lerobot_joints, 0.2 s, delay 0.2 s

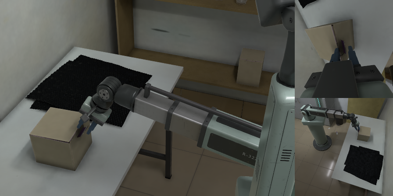R joints -70 98 92 97 4 -69 82, 303 747 904, 10 48 -87, -18 -85 -49, 29. Camera -826 400 1922, 79 9 -61, 9 -100 -2
{"j1.pos": -70.2, "j2.pos": 97.8, "j3.pos": 91.8, "j4.pos": 96.6, "j5.pos": 4.0, "j6.pos": -68.6, "j7.pos": 81.6, "grip.pos": 31}

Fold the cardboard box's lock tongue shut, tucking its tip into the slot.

{"j1.pos": -70.9, "j2.pos": 98.3, "j3.pos": 117.8, "j4.pos": 122.5, "j5.pos": 2.2, "j6.pos": -78.8, "j7.pos": 83.2, "grip.pos": 62}
